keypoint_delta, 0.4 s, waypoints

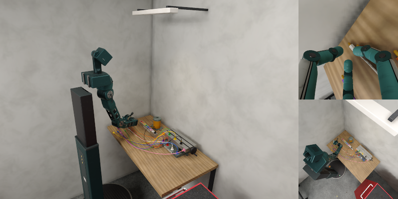R -275 1043 1898, -47 65 60, 40 76 -51, 23, tips 0 -20 153, 17 10 152, -17 10 152. Base. Camera 1940, 1 37 93, 100 -2 0

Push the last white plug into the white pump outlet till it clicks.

R490526513505504500500497504t500500500i500500500m500500500
